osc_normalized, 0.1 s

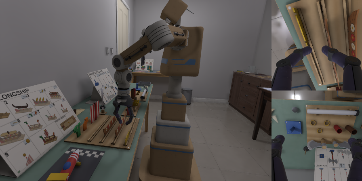R 307 -351 314, 0 0 -100, 0 100 0, 126, tips 0 -74 146, 0 74 147. L 289 497 78, -1 0 -100, 98 -22 -1, 19, tips 0 18 145, 0 -17 146. Base. Camera 113 1166 423, 17 -95 -25, -98 -18 2

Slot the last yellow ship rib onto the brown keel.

[0.000, 0.000, 0.000, 0.000, 0.000, 0.000, -1.00, 0.000, 0.000, 0.000, 0.000, 0.000, 0.000, -0.047, 0.088, -0.023, -0.006, -0.001, 0.085, 0.70, 0.000, 0.000, 0.000, 0.000, 0.000, 0.000, 0.000, 0.000, 0.000]
